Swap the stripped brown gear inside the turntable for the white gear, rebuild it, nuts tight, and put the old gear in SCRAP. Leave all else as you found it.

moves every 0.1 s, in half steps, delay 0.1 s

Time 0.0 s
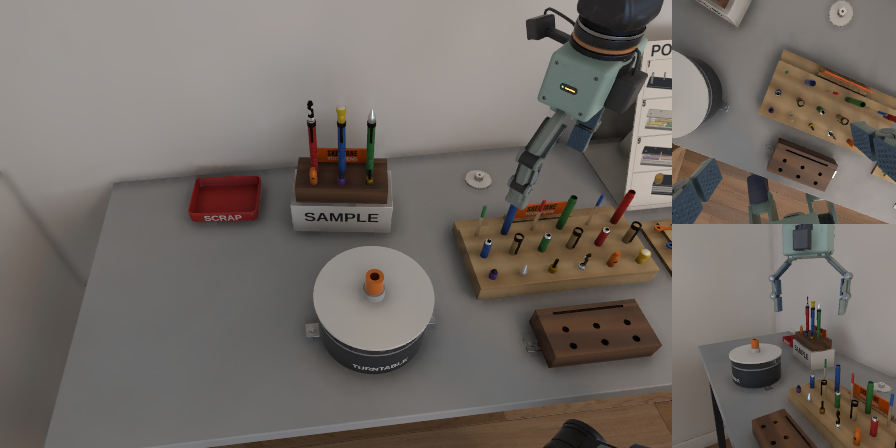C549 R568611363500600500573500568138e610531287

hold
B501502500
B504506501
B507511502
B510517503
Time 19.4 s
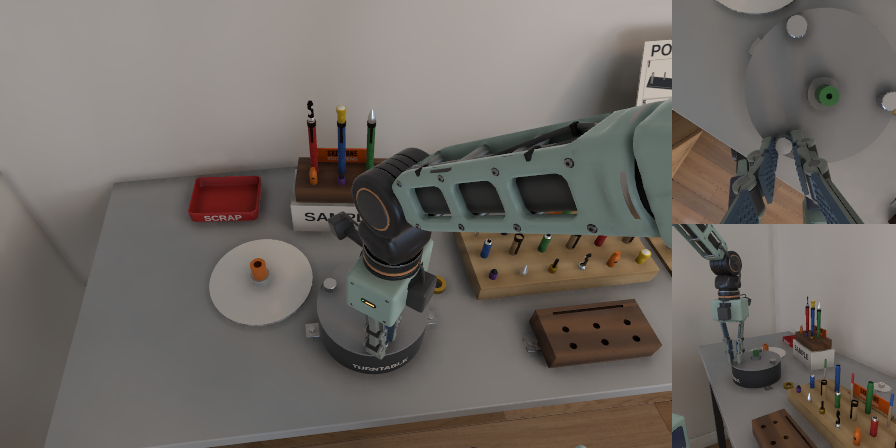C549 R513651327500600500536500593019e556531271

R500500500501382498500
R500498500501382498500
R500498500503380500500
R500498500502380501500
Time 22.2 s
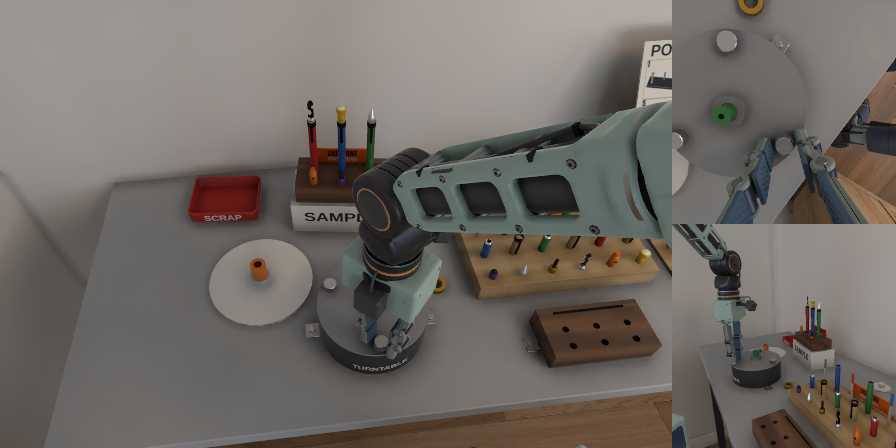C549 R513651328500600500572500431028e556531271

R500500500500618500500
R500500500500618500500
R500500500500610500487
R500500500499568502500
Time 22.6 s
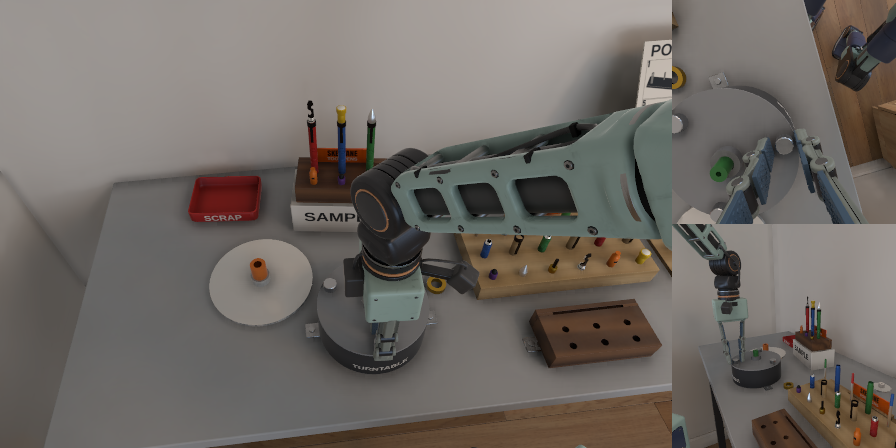C549 R513651327500600500492500400028e556531271

R500500500500522500500
R500500500500504500500
R500500500500492500500
R500500500500450500495
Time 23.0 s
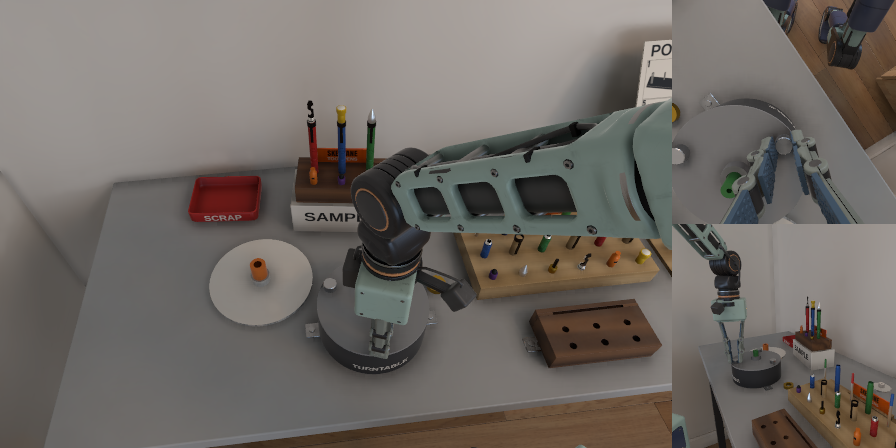C549 R513651327500600500473500404019e556531271

R500500500500404500500
R500500500500386500500
R500500500500382500500
R500500500502380501500
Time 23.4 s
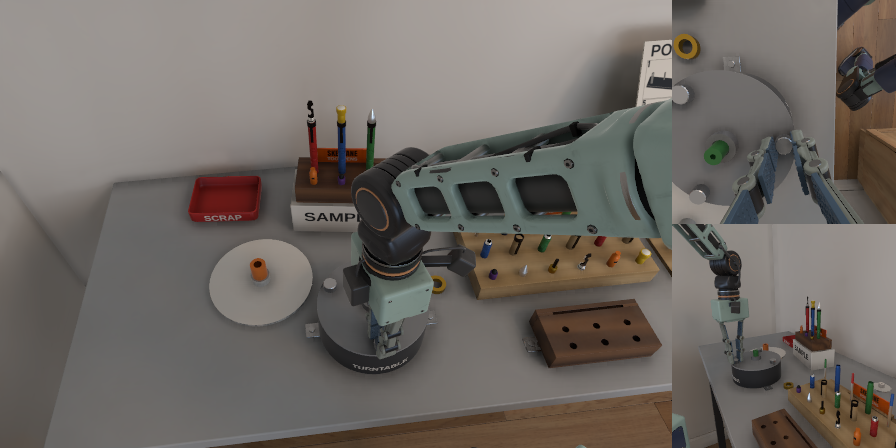C549 R513651327500600500540500409019e556531271

R500500500502380501500
R500500500501382498500
R500500500501380498500
R500500500500380500500
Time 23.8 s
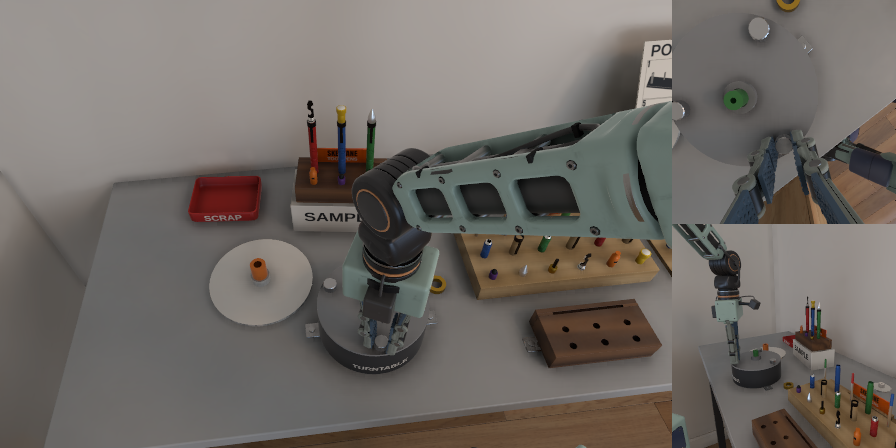C549 R513651327500600500597500475019e556531271

R500500500500380500500
R500500500500382500500
R500500500500382500500
R500500500501380498500
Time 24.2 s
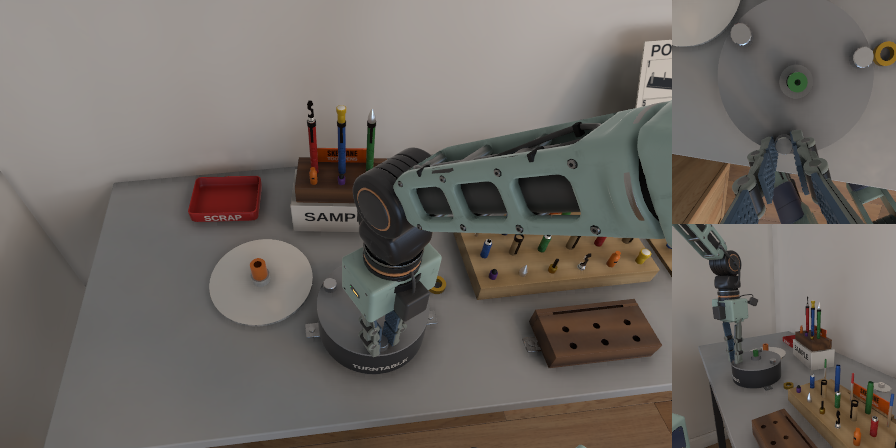C549 R513651327500600500580500560019e556531271

R500500500501382498500
R500500500500382500500
R500498500500382500500
R500498500500380500500
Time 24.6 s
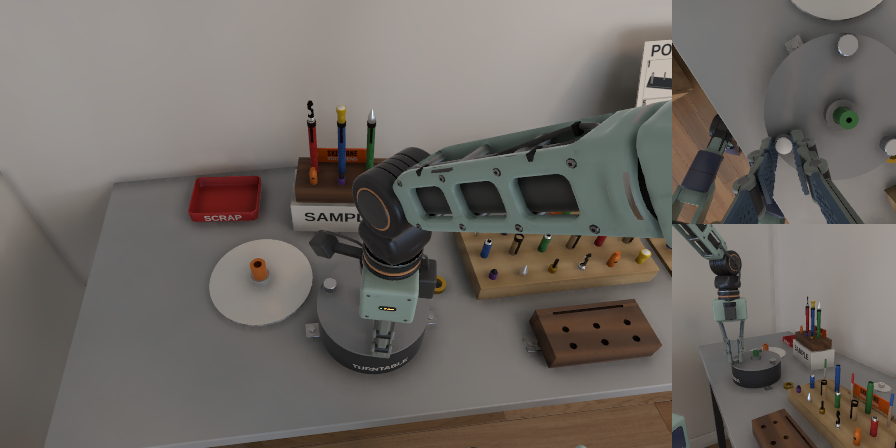C549 R513651327500600500503500600019e556531271

R500498500500382500500
R500498500502382501500
R500498500503380500500
R500498500501380498500
